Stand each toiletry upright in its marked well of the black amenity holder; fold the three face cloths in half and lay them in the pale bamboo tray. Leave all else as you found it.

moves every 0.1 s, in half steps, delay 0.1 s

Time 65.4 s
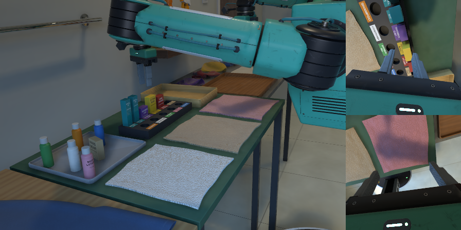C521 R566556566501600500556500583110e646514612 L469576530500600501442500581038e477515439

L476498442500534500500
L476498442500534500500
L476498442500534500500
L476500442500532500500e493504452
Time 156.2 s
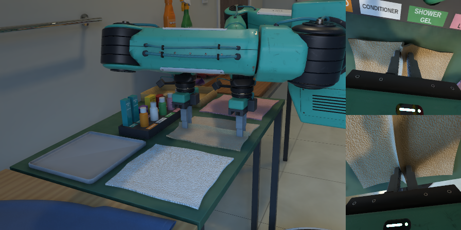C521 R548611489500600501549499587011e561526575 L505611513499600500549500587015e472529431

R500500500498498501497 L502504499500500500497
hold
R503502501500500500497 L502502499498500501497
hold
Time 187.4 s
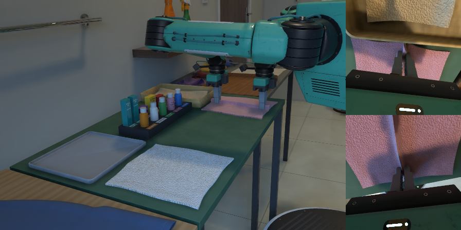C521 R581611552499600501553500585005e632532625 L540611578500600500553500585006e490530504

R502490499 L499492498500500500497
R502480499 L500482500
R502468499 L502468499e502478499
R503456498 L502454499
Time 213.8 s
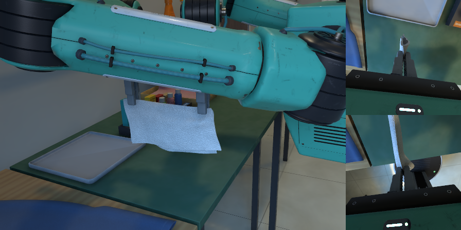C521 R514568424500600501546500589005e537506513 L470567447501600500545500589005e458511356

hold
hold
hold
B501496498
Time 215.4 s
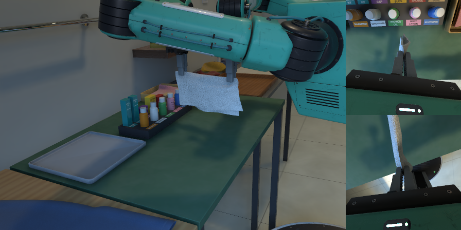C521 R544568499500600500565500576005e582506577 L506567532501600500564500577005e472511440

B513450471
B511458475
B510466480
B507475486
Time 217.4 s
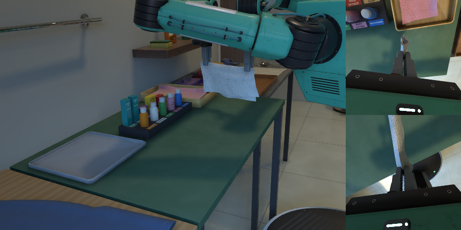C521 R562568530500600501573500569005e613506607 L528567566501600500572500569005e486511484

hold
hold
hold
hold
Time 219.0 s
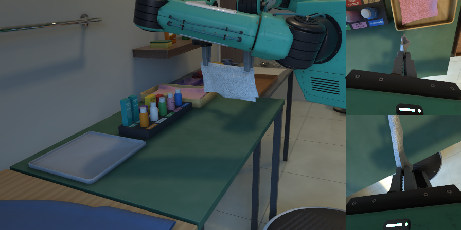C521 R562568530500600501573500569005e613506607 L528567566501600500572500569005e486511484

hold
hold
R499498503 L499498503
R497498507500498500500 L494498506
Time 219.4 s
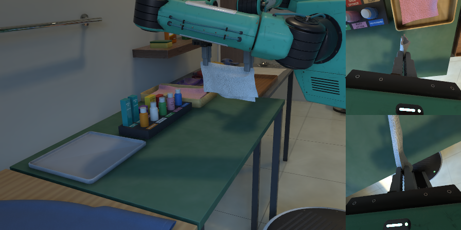C521 R562568530500600501573500569005e613506607 L528567566501600500572500569005e486511484

R493498514 L486498512500498500500
R485496522500496500500 L479496516500496500500
R478496529500496500500 L469496523501494502500
R474496536500494500500 L462496530501494502500
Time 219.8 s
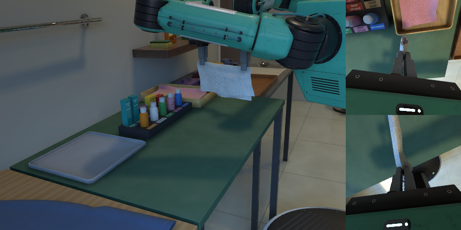C521 R559568534500600501571499570005e613507608 L524567569501600500570499571005e486512484

R470496541498492501500 L457496533501494502500
R466496544498492501500 L454494535501492502500
R465496545500492500500 L452494536501492502500e507498522
R465496545500492500500 L452496536501492502500
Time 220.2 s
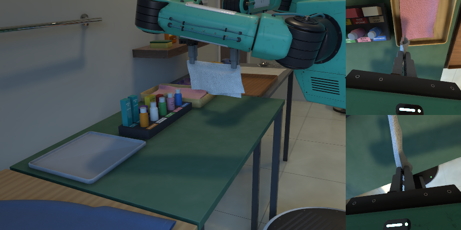C521 R551567543500600500567500574005e615509610 L514567576501600500566500575005e487513487

R465496545501492502500 L451496535502492503500
R463496546501490502500 L451496535502490503500
R462498544500490500500 L452496532501490502500
R461500542500490500500 L450498530500490500500
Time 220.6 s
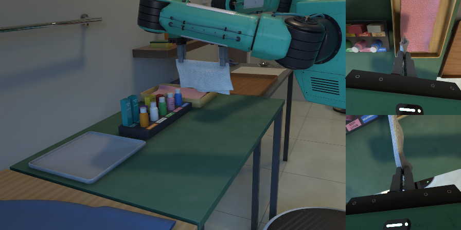C521 R542567553500600500562500578005e615512611 L503566584500600500561500579005e488513491

R460500541500490500500 L448500530501490502500e509502532
R457500540500490500500 L448500530501492502500e510502529
R455502537501490502500 L449500528501492502500e511504531
R455502534501492502500 L447504528501490502500
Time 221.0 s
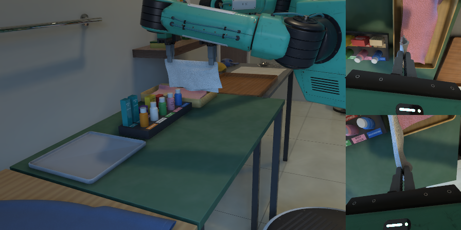C521 R532567563500600500556500583005e613514610 L491567590500600500556500583005e490514496

R455502534500492500500 L447504525501490502500
R454504535500490500500 L446504523501492502500
R457504533501492502500 L449504521502492503500
R461504528501494502500 L455502520502492503500
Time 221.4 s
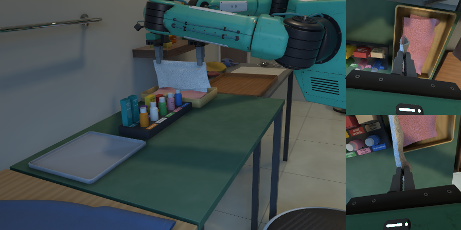C521 R522568570500600500551500586005e609516606 L478568595500600500550500586005e492516502

R469502523500494500500 L463500517499494503500
R476502518500494500500 L473500513498496501500
R484500513 L482500509501496502500
R493500504501498502500 L491498504
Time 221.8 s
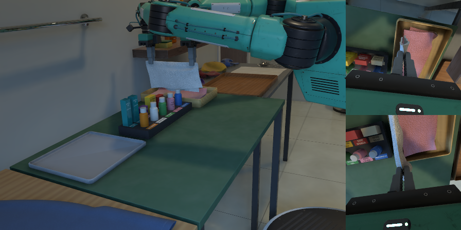C521 R515569576500600500548500588005e605518602 L470569599500600500547500588005e494518508

R500498500 L498498501
R502498499
hold
hold
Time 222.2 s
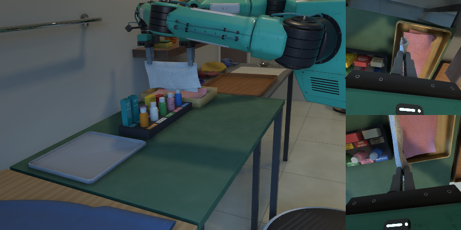C521 R514569576500600500547500588005e604518601 L469569599499600500546500589005e494518509

L502496499
hold
hold
hold
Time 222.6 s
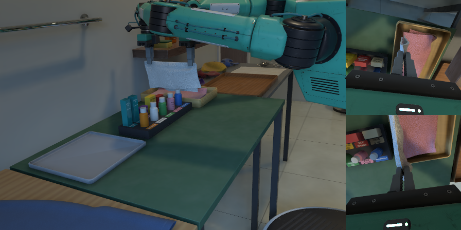C521 R514570576500600500547500588005e604518601 L469569599499600500546500589005e494518509

hold
R504502499 L502502499
R504506499 L502506499
R503516501 L503516501
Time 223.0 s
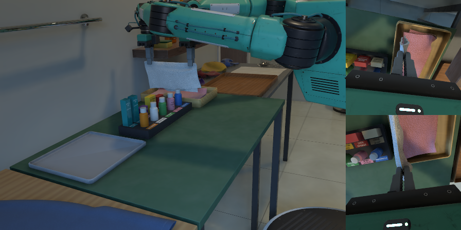C521 R514570576500600500547500588005e604518601 L469570599499600500546500589005e494518509

R503524501 L503524501500500500500
R504530502 L503530501e503512515
R506532506 L505532504
R509532511 L509530511503500498500
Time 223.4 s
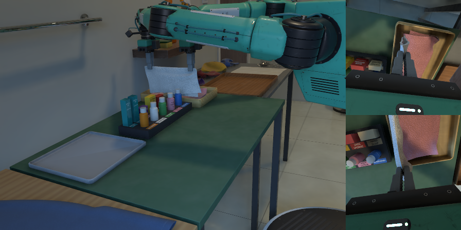C521 R514576577500600500547500588005e604521602 L469576599500600500546500589005e494520509

R514528517 L513528516508500495500
R517524522 L514522522513500494500
R518520524 L515518523514500493500
R517514522 L515514523518500491500
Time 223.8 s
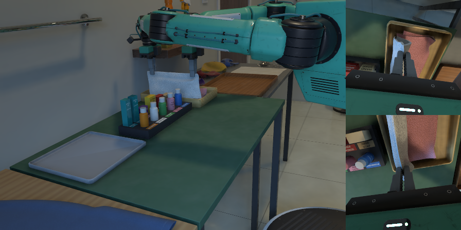C521 R516583581500600500547500588005e606525605 L472582604504600507546492588005e494524510

R514510522499500498500 L514512522519500490500
R513510520497498499500 L516510521519498490500
R516512521495498503500 L516512521521500489500
R517514522493500504500e521512522 L514512522521500489500
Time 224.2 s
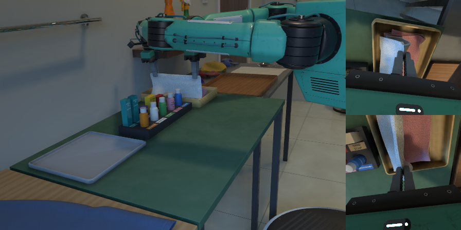C521 R519586585500600499547501588005e609527609 L474585609511597520545477586005e492529508

R514514522492500503500 L516512521521500489500
R513516520491500504500 L516514521522500490500
R515518519490500507500 L513520520522500490500
R517520522490500507500 L514520522521500489500
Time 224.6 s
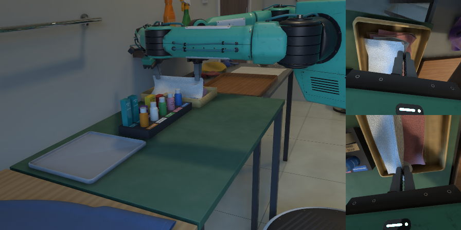C521 R522590590496600493547508588005e614529614 L477589613519592536542460581005e490535504

R515522523489500505500 L517522522519500490500e500532500
R514524522489500505500 L516524521518500491500e502530499
R514526522490500507500 L515524519518500491500
R513526520490500507500 L515526519514498493500
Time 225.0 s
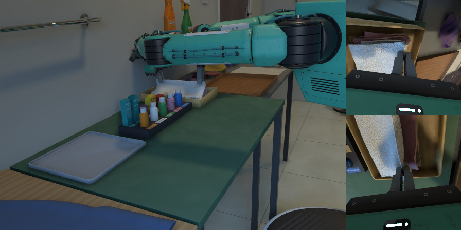C521 R524595595492599485546517587005e620535619 L480595618525584548539446575004e489541502

R514528517491500504500 L513526520511498495500
R512526514493500504500 L513526516508500495500
R509522513493500504500 L510522512507500496500
R508514509495500503500 L509514511505500497500
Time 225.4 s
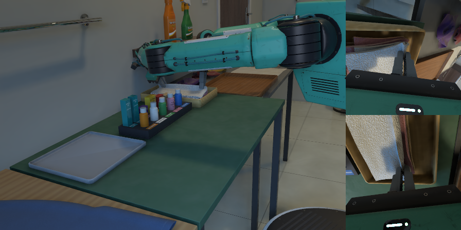C521 R527602599489597479546524586005e625541622 L482601622529579554536439570004e490548502

R506508506497500502500 L506508506
L506504501503500501500
R503500501
L502500499
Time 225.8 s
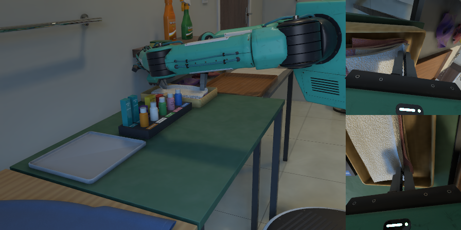C521 R527603600488597477545526585005e626543623 L483603623529578556536437569004e491550503

hold
hold
hold
R503494501500500500519 L504494502500500500520
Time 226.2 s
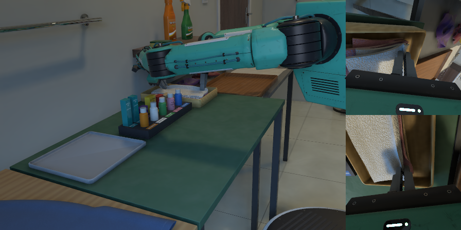C521 R527603600488597477545526585005e626543623 L482603623529578556536437569004e491550503

R504486502502500499500 L504488502502500499500
R504476499503500498500 L503478501503500498500
R501468494506500498500 L501470494
R496466486506500498500 L497464488
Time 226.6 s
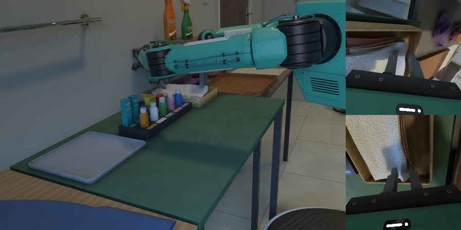C521 R527600601489597479546524586024e626541623 L483600624530576557535435568024e490550503

R494466480505500497500 L494466480498502501500
R493470478505500497500 L493470478497500502500e494478494
R492472481505500497500 L492470481497500502500
R496478486503500498500 L496476486
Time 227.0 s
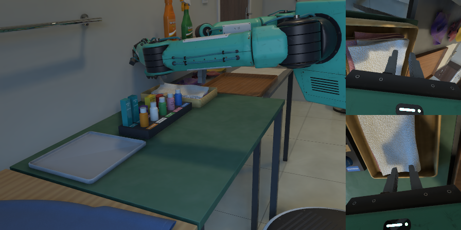C521 R525593597491598483546519587024e623536621 L481593620530577556535437569024e489546499

R499488491503500501500 L498486489
R499492496503500501500
hold
hold
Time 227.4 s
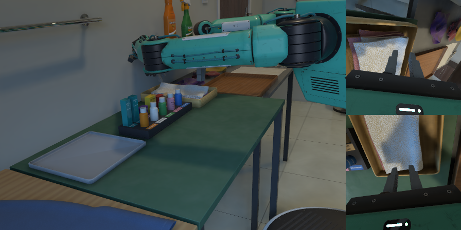C521 R524591595492599485546517587024e621534620 L480591618530578555536437569024e488544498

hold
hold
R504498499
R506498501 L503496501
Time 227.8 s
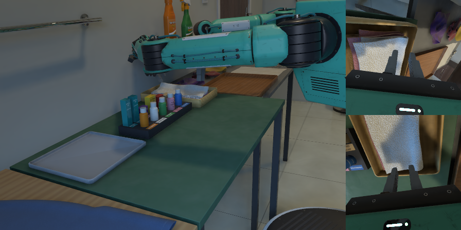C521 R524591595492599485546517587024e621534619 L480591618530578555536437569024e488544498

R504498502
hold
R502498499
hold
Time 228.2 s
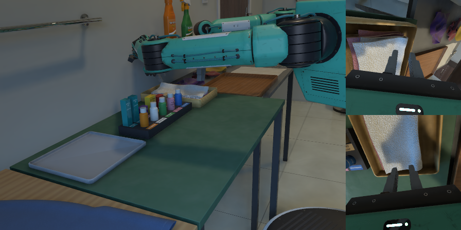C521 R525591595492599485546517587024e621534620 L480590618530578555536437569024e488544498

R502498499500500500495 L503498498500500500495
R504500502 L504498499
R503502505502500499495 L506500501500500500495
R504506509503500498500 L509506506503500501495
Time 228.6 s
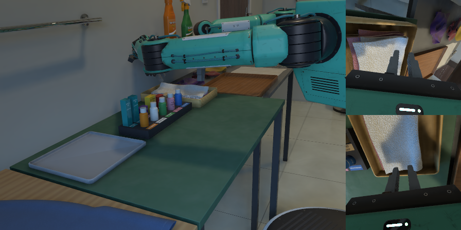C521 R525591596492599485546517587014e621534620 L480590618530578555536437569019e488544498

R503510512503500498495 L512510507504500499500
R504514517505500497500 L514512507505500497495
R506516520508500497500 L515514509505498497500
R506516520508500497500 L515516509506498498500
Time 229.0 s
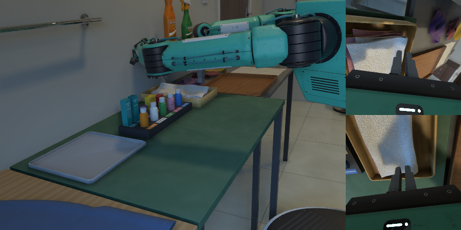C521 R525594599494599489547513588009e620534619 L482593620531575558535434567009e488546498

R505516518505500497500 L515514509506500498500
R503520512503500498500 L513516508
R504522509502502499503 L510518508
R504524507500502500503 L510518508500500500503
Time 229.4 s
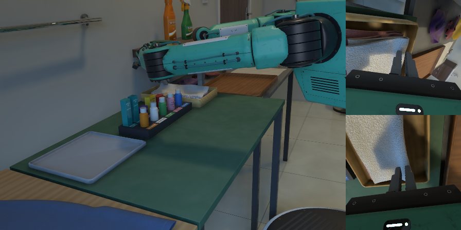C521 R525599602496600492547509588009e620535619 L485597622531573560534432565009e489550498

R503522505501500502497 L512518507500500500503
R504520502 L511516505501500502497
R504516502500500500497 L508512504501500502497
R504512502 L507508503500500500503
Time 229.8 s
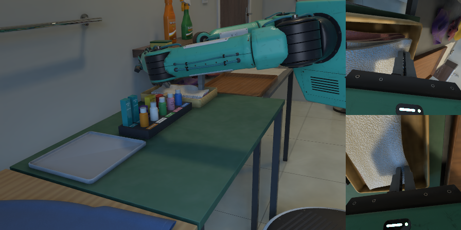C521 R526604603496600492547509588000e620538619 L486602624531573561534432565003e490552500

R503508501500500500506 L504506502
hold
L503500501
hold
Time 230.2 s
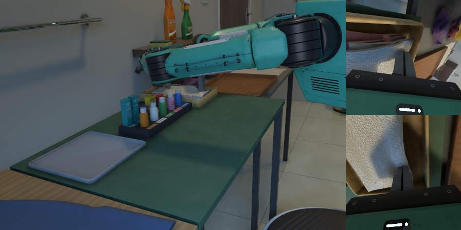C521 R526605604496600492547508588002e620539619 L487603624531573560534432565002e490553501

hold
hold
hold
R502494499 L502496499
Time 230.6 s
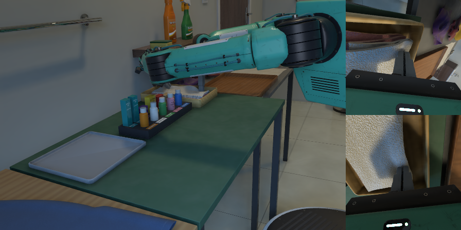C521 R526605604496600492547508588002e620539619 L487603624531573560534432565002e490553501

R502488499 L501490497
R503480498 L500482493e497488499
R503470498 L497474488
R504460492 L495464482
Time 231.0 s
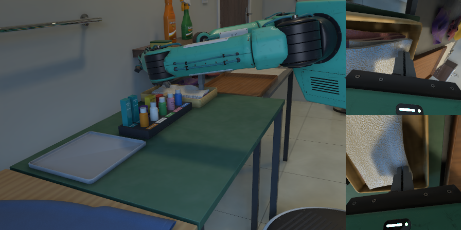C521 R526603603497600492547508588002e620538619 L486600623531573560534432565002e490552500

R506452487 L496460476
R509454477502500499500 L496460472
R512456471503500498500 L496460469498500501500
R512458468506500498500 L497462466492500505500
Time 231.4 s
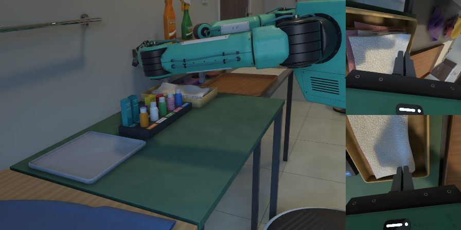C521 R527593600497600493547507588002e621533619 L485592618531573560534432565002e487548494

R514460467506500498500 L499462465484500508500
R516464466503500498500 L503464465479500511500
R520466465503498498500e494474494 L510466465475500514500e499448506
R524466463503498498500 L514468462474500515500
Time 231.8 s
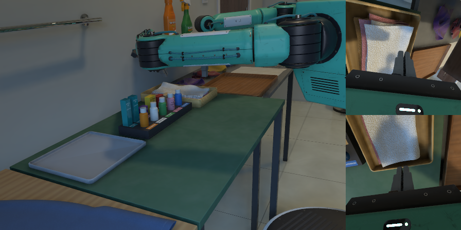C521 R529585593498600497547503588002e621527619 L484585610526582551538443573002e485540491

R526468464503500498500 L515466461474500512500
R526472464503500498500 L515468461474500512500
R525474465 L516470466475500514500
R521476470 L515474471479500511500
